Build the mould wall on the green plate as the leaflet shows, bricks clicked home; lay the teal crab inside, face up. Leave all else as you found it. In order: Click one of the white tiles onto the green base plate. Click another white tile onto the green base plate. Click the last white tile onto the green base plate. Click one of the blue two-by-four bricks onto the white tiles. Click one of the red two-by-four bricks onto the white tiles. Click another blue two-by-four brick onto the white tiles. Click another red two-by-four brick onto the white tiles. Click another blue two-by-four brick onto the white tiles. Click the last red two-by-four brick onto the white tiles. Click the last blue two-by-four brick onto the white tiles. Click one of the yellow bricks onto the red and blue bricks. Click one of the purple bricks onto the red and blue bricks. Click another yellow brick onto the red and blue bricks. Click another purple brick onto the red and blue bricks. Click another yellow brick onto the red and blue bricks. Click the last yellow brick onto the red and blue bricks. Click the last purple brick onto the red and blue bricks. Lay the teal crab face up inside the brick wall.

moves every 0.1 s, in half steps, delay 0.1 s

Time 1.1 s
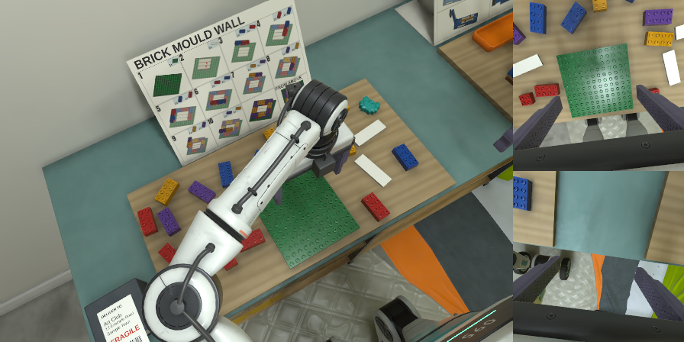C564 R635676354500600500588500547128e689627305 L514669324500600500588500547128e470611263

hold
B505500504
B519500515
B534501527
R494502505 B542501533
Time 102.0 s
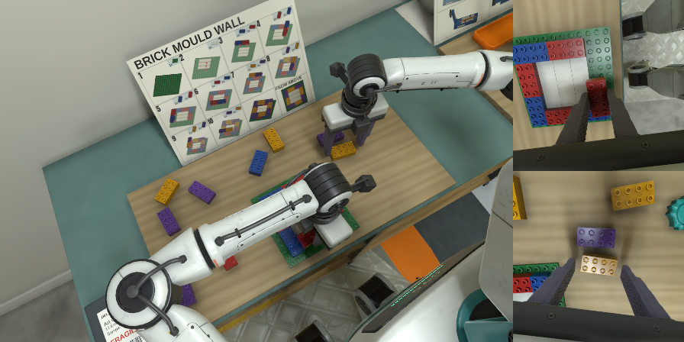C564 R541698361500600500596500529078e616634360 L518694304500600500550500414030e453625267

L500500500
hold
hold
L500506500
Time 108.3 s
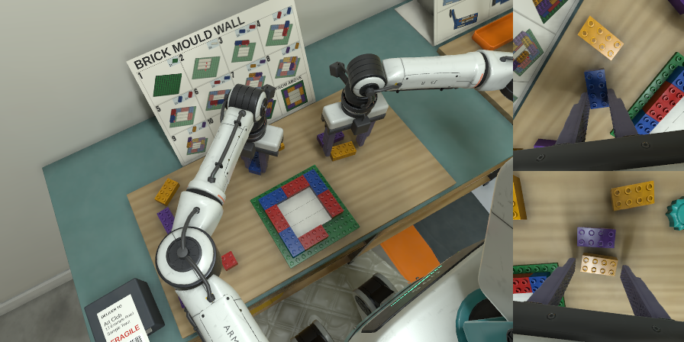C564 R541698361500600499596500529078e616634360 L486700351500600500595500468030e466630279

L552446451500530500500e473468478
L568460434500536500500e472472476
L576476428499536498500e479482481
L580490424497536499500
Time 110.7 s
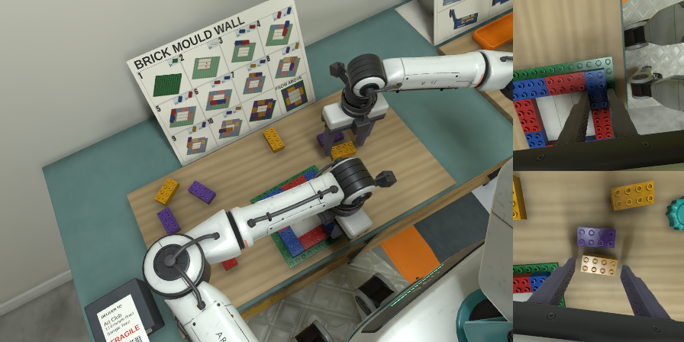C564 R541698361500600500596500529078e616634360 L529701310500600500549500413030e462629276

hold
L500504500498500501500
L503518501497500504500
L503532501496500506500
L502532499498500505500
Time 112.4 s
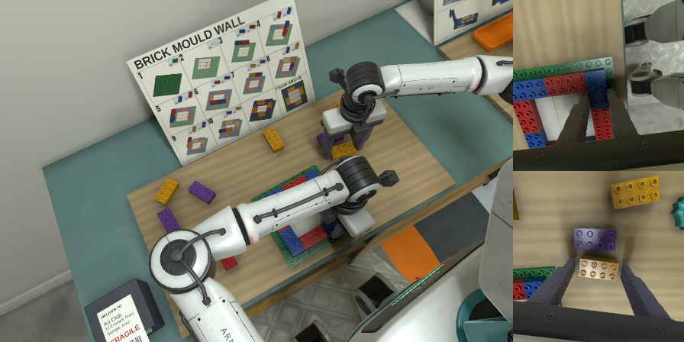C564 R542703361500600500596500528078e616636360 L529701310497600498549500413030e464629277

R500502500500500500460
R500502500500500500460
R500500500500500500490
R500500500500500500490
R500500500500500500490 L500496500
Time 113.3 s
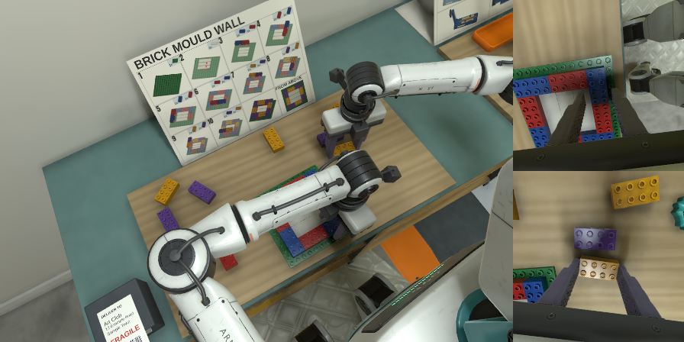C564 R542703361500600500596500528063e616636360 L529696311497600498548500412045e464626277

L405470530500538500500e453482456
R500498500 L402482532500540500500
R500482500 L400490533500538500500
R497462499 L399494531500538500500
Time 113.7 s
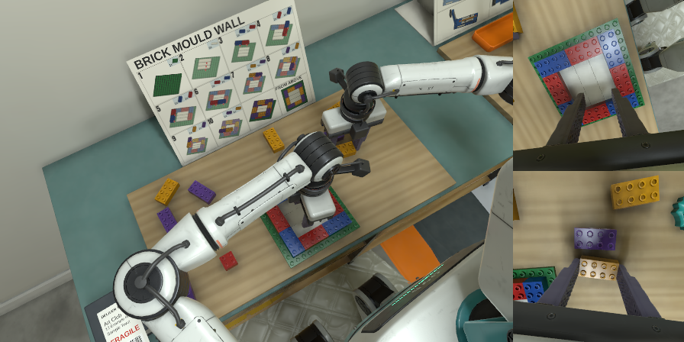C564 R542703361500600500596500528063e616636360 L510689316498600499523500403045e455623268

R482446487500496500500 L399498531500540500500
R462444470500492500500 L399500531500540500500
R443456457502490499500 L397504532502540499500
R431474448500488500500 L398506534502540499500e486504480
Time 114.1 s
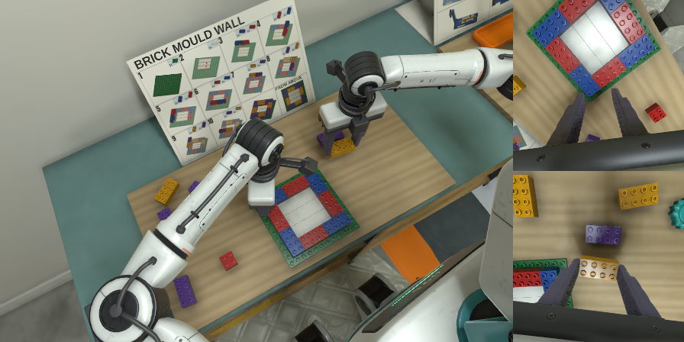C564 R537693358500600500595500531063e612632360 L488688323498600500494499400045e448625261

R425486446500488500500 L400510533500538500500e493502490
R425494444500488500500 L402516532500538500500e497502495
R426500443500488500500 L404524531500538500500
R426502443499488503500 L412526529502536499500
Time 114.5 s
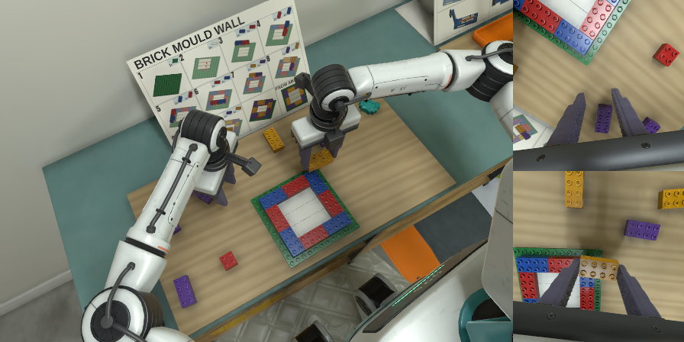C564 R522689347501600500592499539063e595630359 L466691330500600500466500406045e446626258

R430508446499490503500 L437532521503530501500
R437518451500490500500 L462534513501522502500
R453524465501492502500 L483522506501512502500
R472524480499494503500 L495508503501504502500
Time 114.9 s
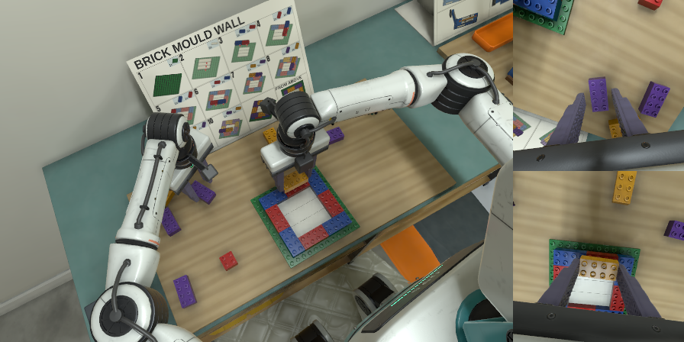C564 R507691335501600500588499547063e579630353 L452697335501600500446500416045e447629260

R488516490 L501500502
L503500501
hold
hold
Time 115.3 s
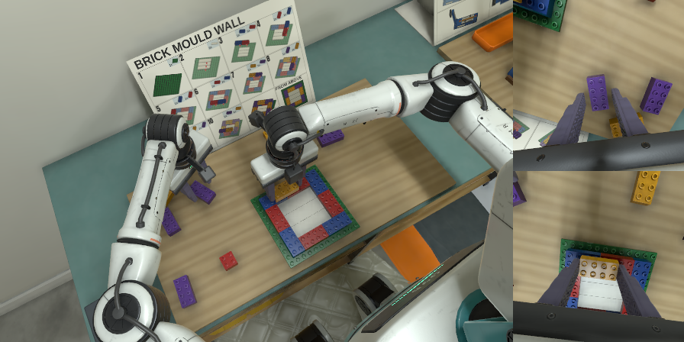C564 R503694332500600500587500549063e575632351 L451698335500600500445500417045e448630260

R499504503
R500508504
R499510503502502499500
R501508502
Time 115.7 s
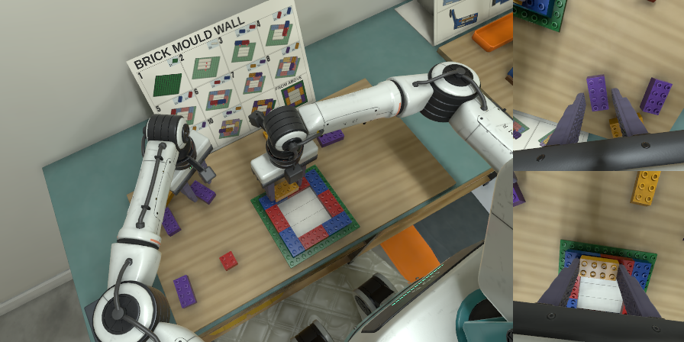C564 R503695332500600500587500549063e575633352 L451698335500600500445500417045e447630260

R503504496500500500500
hold
R503502501
R500500504
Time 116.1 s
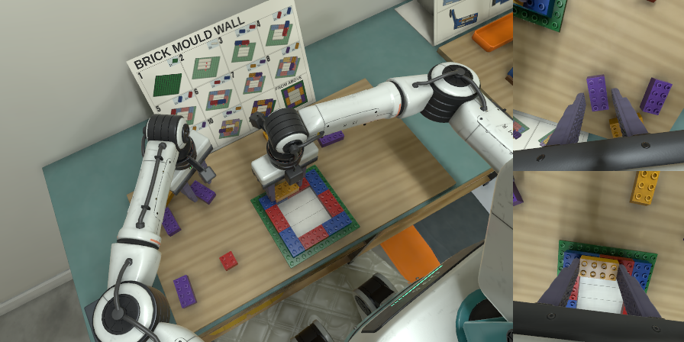C564 R503696332500600500588500548063e575633352 L451698335500600500445500417045e447630260

R499502503
R500504500
R501518497
R501534497
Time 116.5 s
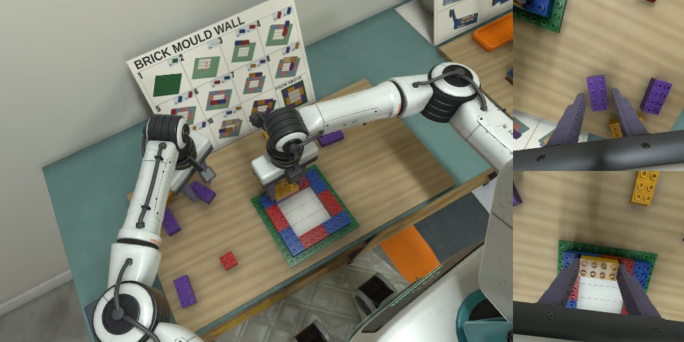C564 R503696333500600500588500548063e576633352 L451698335500600500445500417045e447630260

R501536497
hold
hold
hold
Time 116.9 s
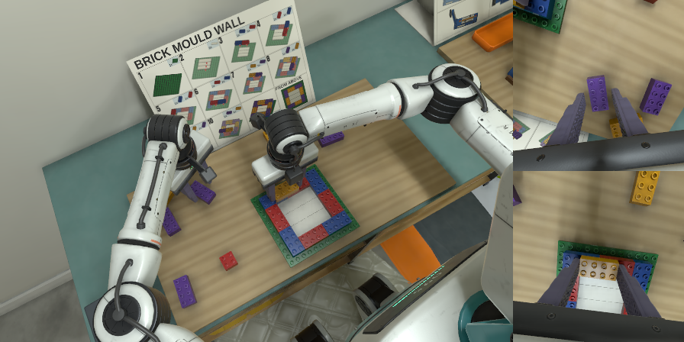C564 R503697333500600501588500548063e576633352 L452698335500600500445500417045e447630260

R501514497 L498512501
R501502497 L498524501
R501498497 L498524501
L498516501
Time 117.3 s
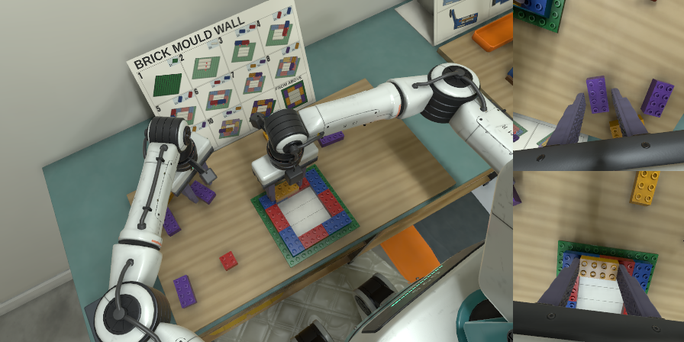C564 R503697333500600500588500548063e576633352 L451701335500600500445500417045e447631260

L500510500
hold
hold
R500498500500500500511 L500500500500500500460
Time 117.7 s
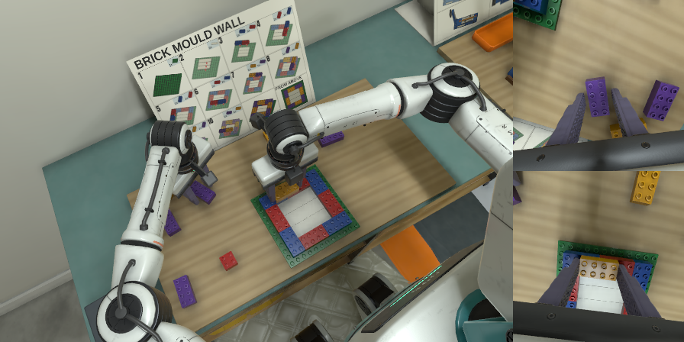C564 R503697333500600500588500548063e576633352 L451703335500600500445500417045e447632260

L500500500500500500460
L500500500500500500460
hold
L500500500500500500463
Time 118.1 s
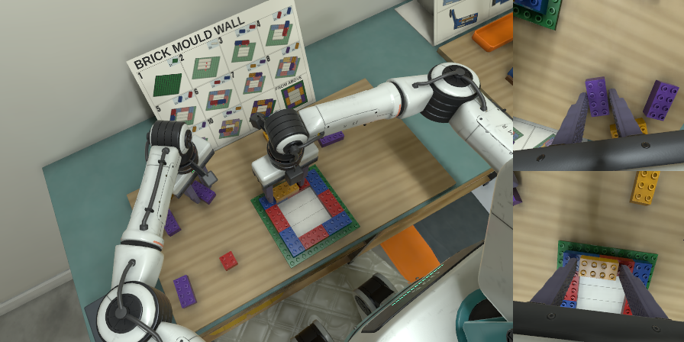C564 R503696333500600501588500548074e576633352 L451703335500600500445500417031e447632260

hold
R500496500 L500496500
R500476500 L500476500
R506454504500506500472 L503452501500498500500
R534450523500518500500 L521438503500484500500
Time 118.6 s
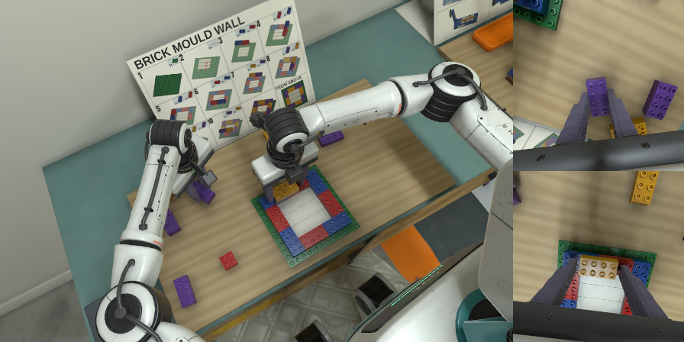C564 R503694333500600500588500548074e576632352 L451701335500600500445500417030e447631260

R565458543500532500500 L547436503500470500500e506462508
R580470560500538500500 L568448506500462500500
R583482566499538498500 L577462506500462500500
R577492573499538498500 L584476507499462498500
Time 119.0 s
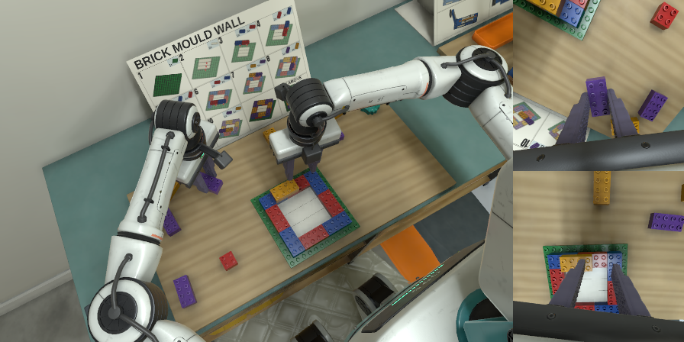C564 R515685341500600501596500529046e588628357 L460688336500600501462501408030e448625261

R572498580500538500500 L587482508499462498500
R564504586500538500500 L589488507499462498500
R555508591499538498500 L589492507500462500500
R543510590499538498500 L587496508500462500500e533488535
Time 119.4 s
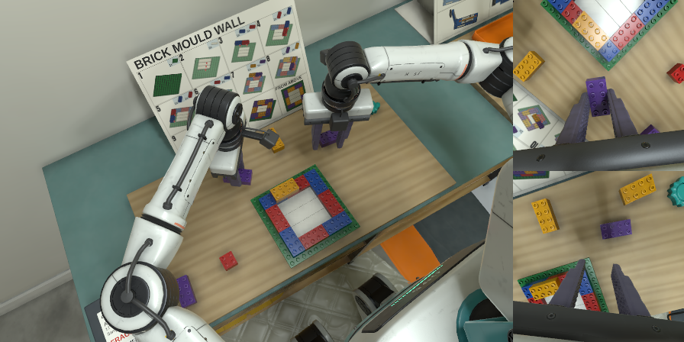C564 R531684358499600500600501501046e605628360 L479684337500600500489500401030e453623267

R534514584502538499500e527496500 L588498509499462498500
R523516571502538499500 L589502507499460498500
R515514560500538500500 L589508507500460500500
R510518551500538500500 L589514507500462500500
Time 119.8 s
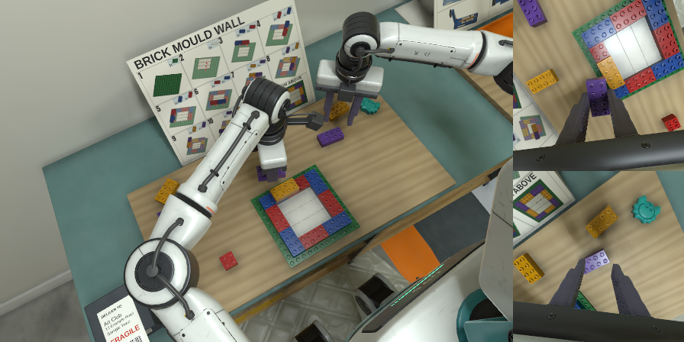C564 R538687376500600500596500472046e611628360 L498683339500600500518500402030e461621274

R509518549502538499500 L582520508499464498500
R506520544502538499500 L563526504499470498500
R504522538502538499500 L539528502502476499500
R503526532503538501500 L519520502
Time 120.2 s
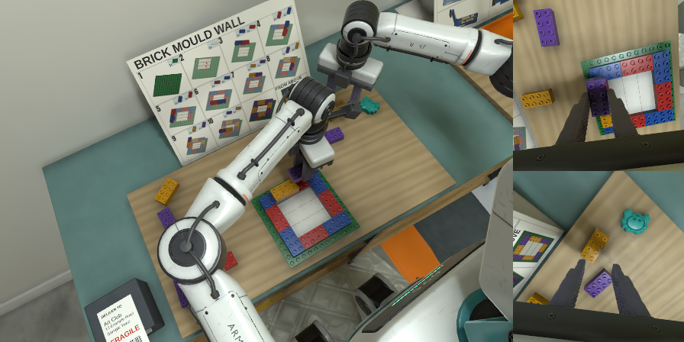C564 R540691387500600499584499446046e610630360 L515688340500600499543500410030e470623281

R501526524503538501500 L507508501
R502526517500538500500
R500522509500534500500
R499514503500522500500
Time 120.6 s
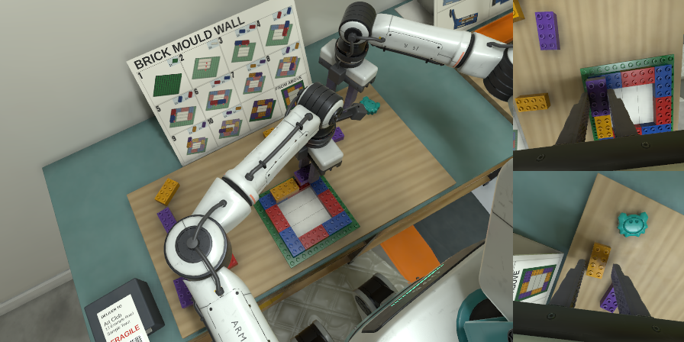C564 R541696392500600500565499424046e608632360 L518690340500600500548500412030e471624282

R500506500
hold
L500500500500498500500
hold
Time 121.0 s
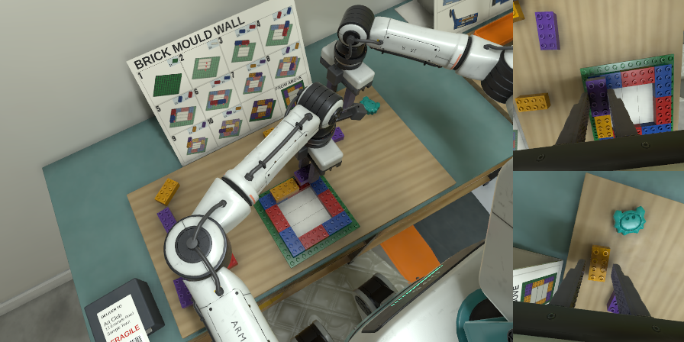C564 R541698393500600499557499418046e608633360 L518690340500600500548500412030e470624281

hold
L500506500
L498516501498498501500
L497524499
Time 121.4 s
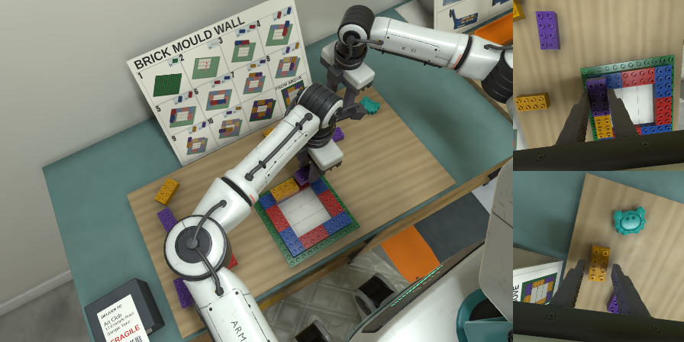C564 R541698393500600500557499418046e608633360 L518691340500600500549500413030e470625281

L497526499
L497520499
L497512499
L499504498
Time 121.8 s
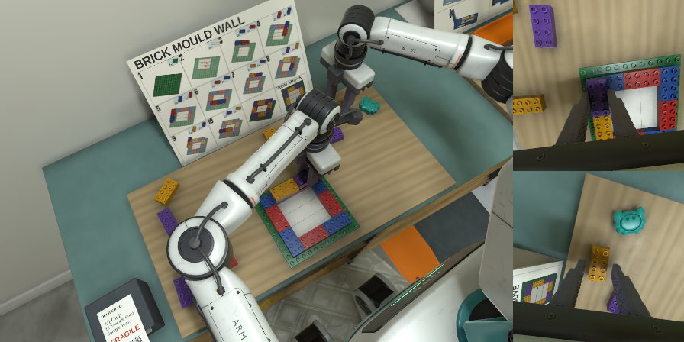C564 R541698393500600500557499418046e608633360 L517696340500600500550500413030e471627282

L500500496
L501500497
L501504502500500500500
L501518502e504502503
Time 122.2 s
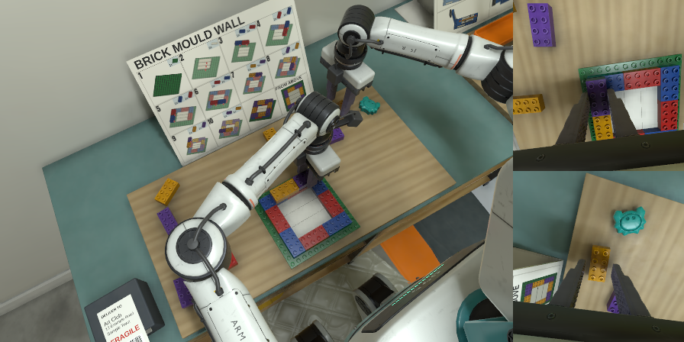C564 R541698393500600500557499418046e608633360 L517696340500600500550500413030e470628281

L501532502
L501534502
hold
R499502503500500500500
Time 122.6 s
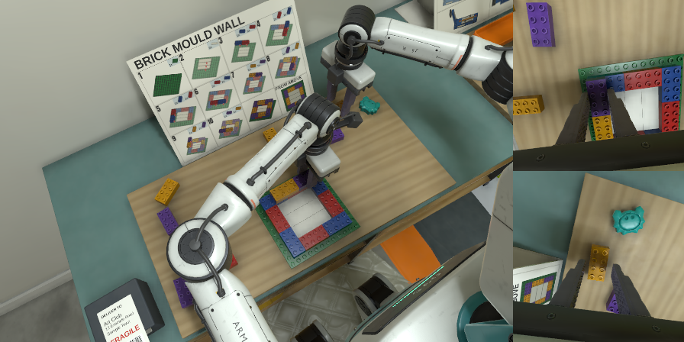C564 R541698392500600500557500418046e608633360 L517697340500600500550500413030e470627282

hold
R500504504 L501528502
R500514504 L501514502
R501524502 L501502502
R501524502 L501498502
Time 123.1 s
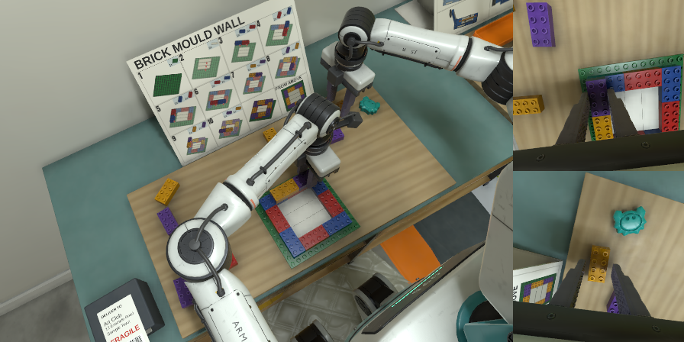C564 R541700393500600500557500418046e608634360 L517697340500600500550500413030e470627281

R501518502
R500510500
hold
hold
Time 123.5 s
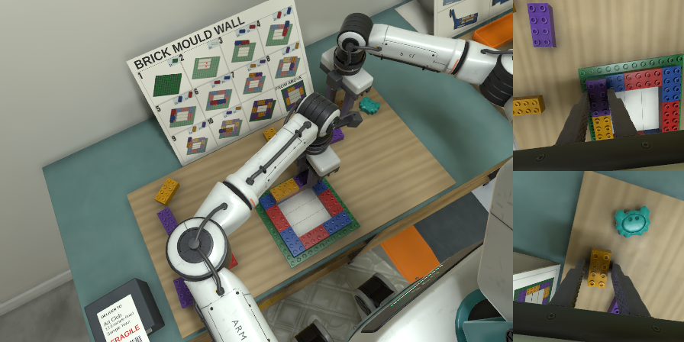C564 R541703393500600500557500418046e608636360 L517697340500600500550500413030e470627281

R500500500500500500460 L500498500500500500515
R500500500500500500460
R500500500500500500460
R500500500500500500461
hold
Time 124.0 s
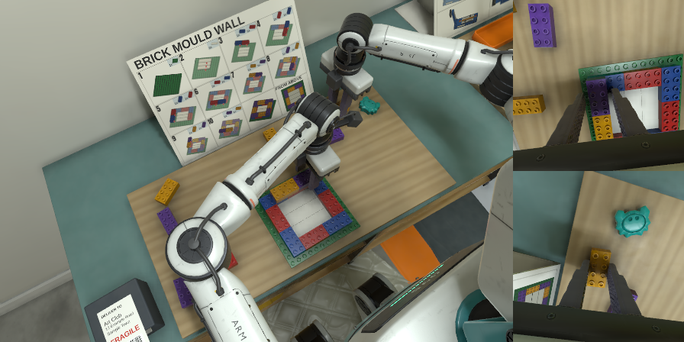C564 R541703393500600500557500418031e608635360 L517696340500600500550500413045e470627281

hold
R500496500 L499498498
R500478500 L499476498500498500500
R499458498500498500500 L492454497500494500500
R498448487500486500500 L459450489500482500500
R495448478500472500500 L423458481500468500500e450474463
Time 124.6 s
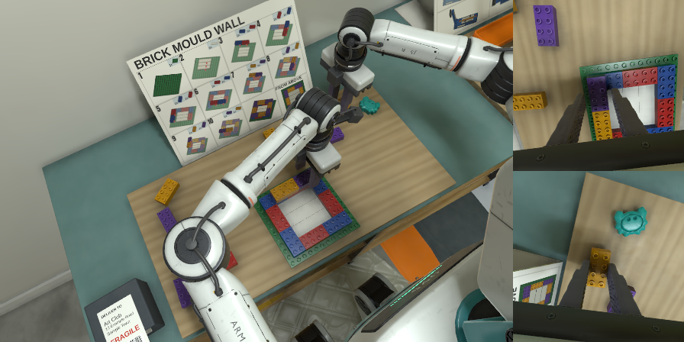C564 R541698393500600500558500418031e608634360 L516691340500600500551500414045e470625281

R491456464500464500500 L403472473499462498500e440478452
R488464454500464500500 L398482471500462500500e439490446
R489476447499464498500 L395492470498462501500e442502442
R486480446499464498500 L395496470498462501500e449500443
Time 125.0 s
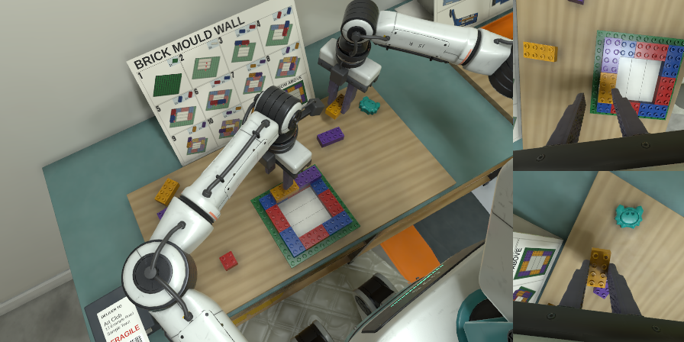C564 R539689385500600501576500434031e610629360 L497685335500600501572501430045e457621271

R487484444498464501500 L395500470498462501500e455498442
R487488444498464501500 L395502470500462500500
R487490444500464500500 L395504470500462500500
R486492442499464498500 L396508472498462501500
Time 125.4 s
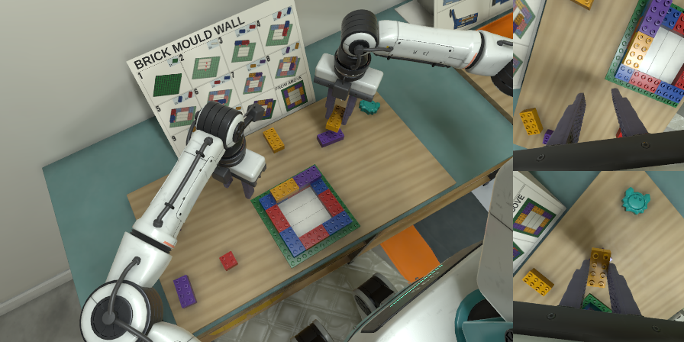C564 R537685374500600501591500457031e610629360 L474684328500600501589500454045e447621258

R486494442497464499500 L406510474498462501500
R486496442498464501500 L419512478500462500500
R486498442500464500500 L432514481500462500500e486500471
R486500442500464500500 L440514483498460501500
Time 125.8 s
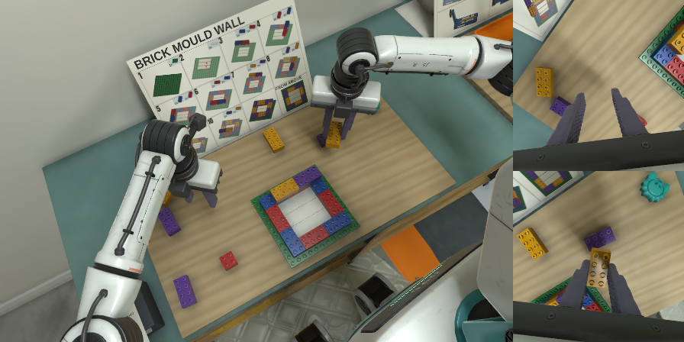C564 R534684361500600500599500484031e608628360 L454686323501600500598499481045e441623248

R486502442499464498500 L444514486499460503500
R486504442497464499500 L448518486501462502500
R486506442498464501500 L451520487500462500500
R486508442500464500500 L458522488500462500500
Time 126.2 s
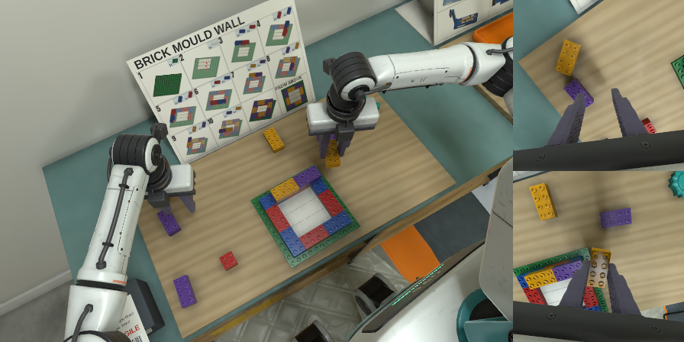C564 R531684348500600500599500511031e604628360 L442690319500600500599500511045e439624244

R487512444500464500500 L463524489501462502500
R488516446497464499500 L469526491501462502500
R491522455498468501500 L481528494500462500500
R493526468500472500500 L490526498500466500500
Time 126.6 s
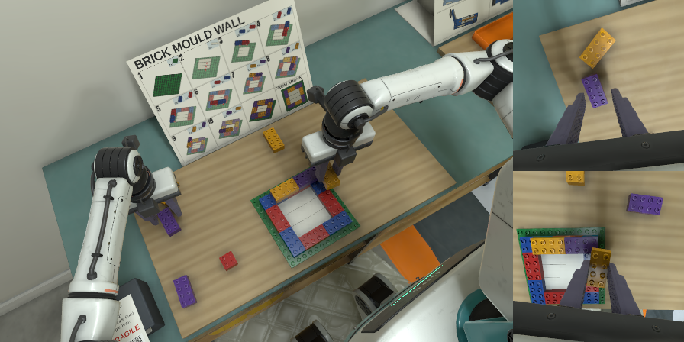C564 R528686336500600500593500538031e598629359 L433695317500600500592500539045e438627242

R495518482500484500500 L496514500500478500500
hold
hold
hold
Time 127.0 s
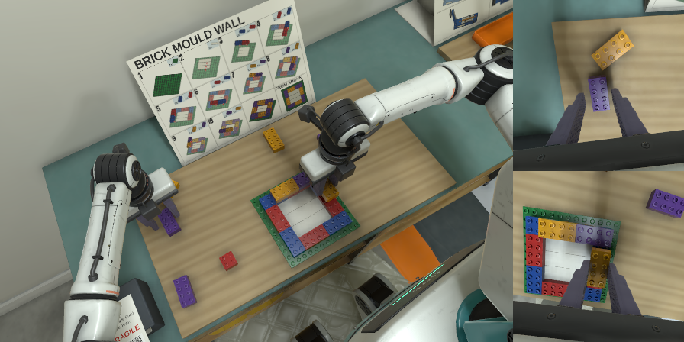C564 R527690331500600500587500550031e596631359 L432698316500600500584500554045e438629242

hold
R501508502
R501516502
R499524503
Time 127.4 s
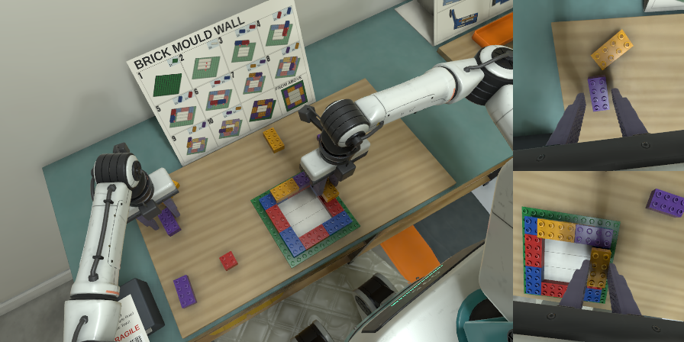C564 R527691332500600500587500549031e596632359 L432698316500600500584500554045e438629242

R496526502
R498520501
R498510501
R502504504
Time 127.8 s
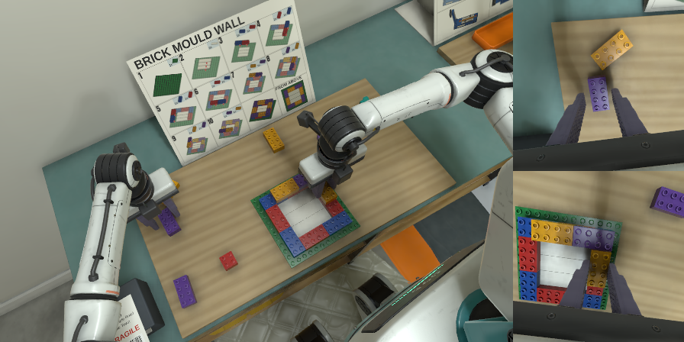C564 R526696332500600500587500549031e596634359 L432698316500600500584500554045e438629241

R502502504
hold
R500504500
R499518498
R499534498
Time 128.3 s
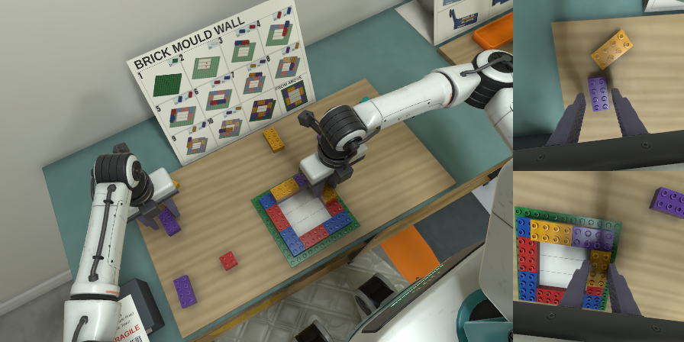C564 R527696332500600500587500549031e597634359 L432698316500600500584500554045e438629241

R499536498
hold
hold
R500514500 L499514503
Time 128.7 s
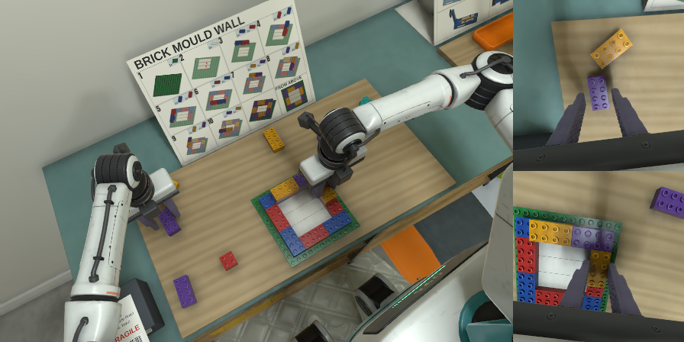C564 R527697332500600501587500549031e596635359 L432698316500600500584500554045e438629242

R500502500 L501524502
R499498498 L500526500
L500516500e499496498
L500508500e501494502
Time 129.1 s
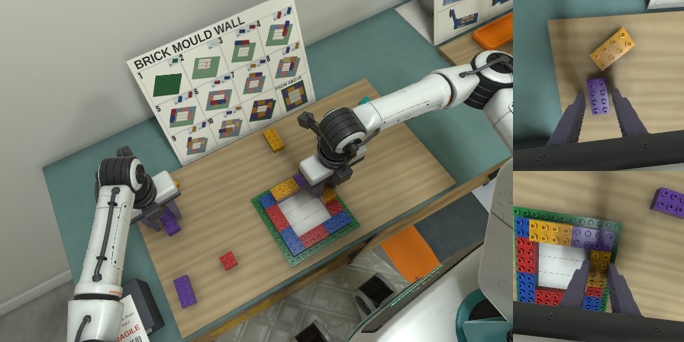C564 R526697332500600501587500549031e597635359 L432702316500600500584500554045e438630241

hold
hold
R500500500500500500515 L500500500500500500460
L500500500500500500460
